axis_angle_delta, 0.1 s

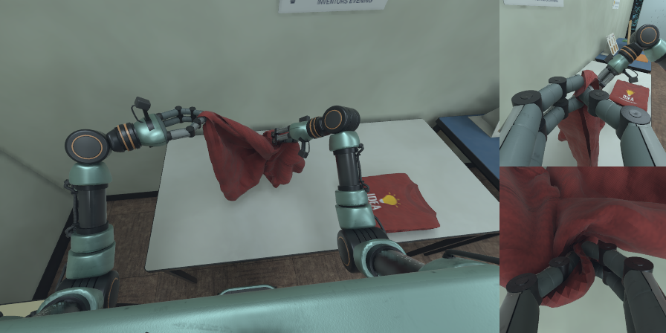R 595 -154 367, 45 53 -72, -13 84 53, 2, tips 0 -10 146, 12 7 147, -12 11 148. L 529 83 538, 44 -89 -15, -90 -44 0, 0, tips 0 3 146, 12 -7 147, -12 -5 147. Base. Head -6 54. Camera 127 -7 879, 58 -6 -81, -10 -100 0

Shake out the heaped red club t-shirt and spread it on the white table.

right position: 2.4 0.6 -0.6; rotation: -0.74 -0.43 -0.52 2.9; gripper: 0.0; thumb: 0.0 3.2 -2.1; index: 0.0 -2.6 -1.5; middle: 0.0 -2.8 -1.5
left position: 0.0 -1.1 -0.1; rotation: -0.01 0.06 1.00 1.0; thumb: 0.0 -3.1 -2.2; index: 0.0 2.6 -1.5; middle: 0.0 2.4 -1.4
base: 0.0 0.0 0.0
